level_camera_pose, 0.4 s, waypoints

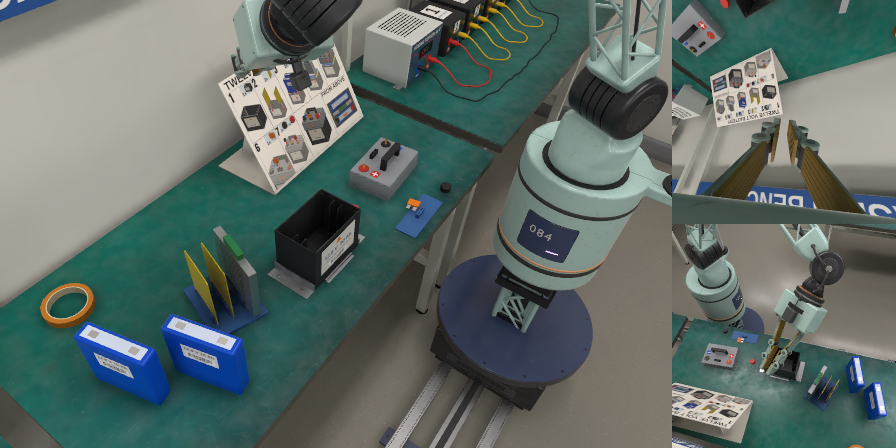R -137 501 871, -36 66 66, -90 -6 -43, 16. Base. Camera 932, 3 72 69, 100 -3 0
R466625468464566566410494457016 B500500500

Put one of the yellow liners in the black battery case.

R463633457504583555402494517016
